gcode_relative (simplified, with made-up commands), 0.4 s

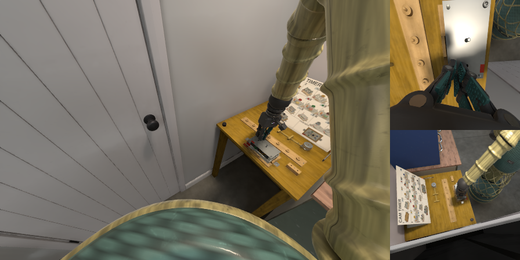R 674 -265 870, -1 0 -100, -36 93 1, 7. Camera 130 14 1413, 69 12 -72, 17 -98 0

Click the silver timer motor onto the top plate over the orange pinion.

G91 G1 X0.6 Y-0.5 Z1.9 A0.0 B0.0 C0.0 S22.4
